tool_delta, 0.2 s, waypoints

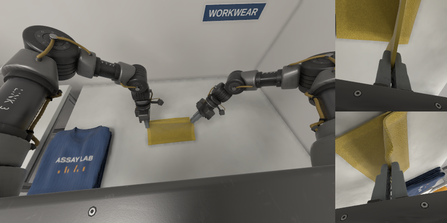R 140 587 350, -57 77 -28, 10 -27 -96, 4. L -111 589 320, 3 96 -27, 9 -27 -96, 4. Base. Head -5 55. Camera 1453, 0 82 57, 100 0 0

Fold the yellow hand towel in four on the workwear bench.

R507474511497503503496 L498475514496500500501 B500500500 E501500
